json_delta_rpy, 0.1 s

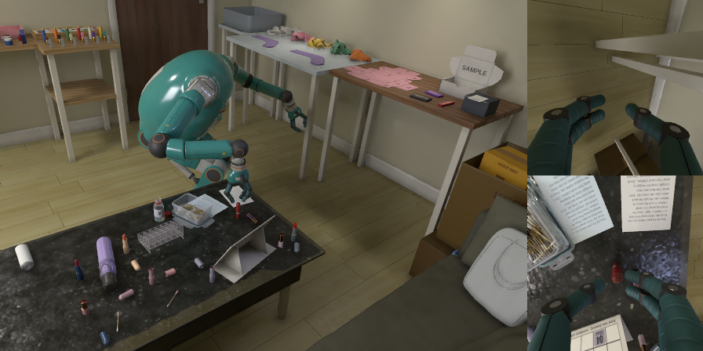R 330 -502 510, 0 2 -100, 79 62 1, 28, tips 0 -23 146, 12 21 146, -12 22 146. L 560 414 457, 47 19 -87, 67 56 48, 27, tips 0 23 145, 12 -21 146, -12 -21 146. Base. Camera 549 -1840 1438, -8 85 -51, 99 13 6

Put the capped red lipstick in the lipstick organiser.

{"right": {"position": {"x": 0.7, "y": 0.3, "z": -0.9}}}
